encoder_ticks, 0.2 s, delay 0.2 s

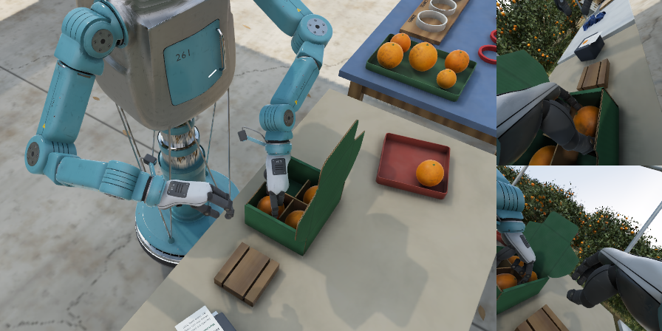R joints 9 42 7 113 76 -49 -21, 509 -283 1004, 42 40 -82, 74 38 56, 20, tips 15 30 124, 24 64 125, 6 64 125. L joints 75 5 -94 77 43 -48 48, 513 -108 867, 1 -7 -100, -77 63 -5, 44, tips 15 -6 124, 15 -85 125, 6 -45 63. Torso joints 328. Base. Camera 937 -667 1812, -44 49 -75, 74 68 1
2150,2523,2129,3338,2916,1494,1811,20,15,30,124,24,64,125,6,64,125,2899,2103,979,2920,2540,1504,2599,44,15,-6,124,15,-85,125,6,-45,63,328,0,0,2048

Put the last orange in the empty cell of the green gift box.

2151,2523,2128,3340,2914,1493,1813,20,15,30,124,24,64,125,6,64,125,2959,2186,1009,3065,2554,1426,2629,49,15,-3,124,15,-91,125,6,-43,72,328,0,0,2048
